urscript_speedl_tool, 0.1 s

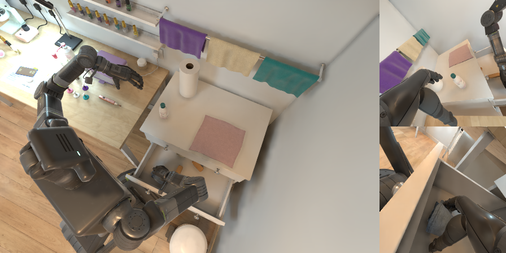R -130 1374 240, -3 100 -5, -80 0 61, 96, tips 15 -10 124, 21 104 125, 4 103 125, -12 103 122, -28 101 104. L -255 831 577, 18 98 -1, -98 18 6, 96, tips 15 12 123, 21 -106 124, 4 -106 125, -13 -107 122, -28 -104 102. Base. Camera 1397, 4 91 41, 100 -5 0

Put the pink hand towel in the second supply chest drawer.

speedl(in_tool([0.007, 0.005, -0.057, -0.04, -0.01, 0.04]), a=5) # right
rq_move(0) # right
set_thumb([0.000, 0.000, 0.000]) # right
set_index([0.000, 0.000, 0.000]) # right
set_middle([0.000, 0.000, 0.000]) # right
set_ring([0.000, 0.000, 0.000]) # right
set_little([0.000, 0.000, 0.000]) # right
speedl(in_tool([-0.003, 0.002, 0.001, 0.00, 0.00, 0.00]), a=5) # left
rq_move(0) # left
set_thumb([0.000, 0.000, 0.000]) # left
set_index([0.000, 0.000, 0.000]) # left
set_middle([0.000, 0.000, 0.000]) # left
set_ring([0.000, 0.000, 0.000]) # left
set_little([0.000, 0.000, 0.000]) # left
set_base([0.000, 0.000, 0.00])
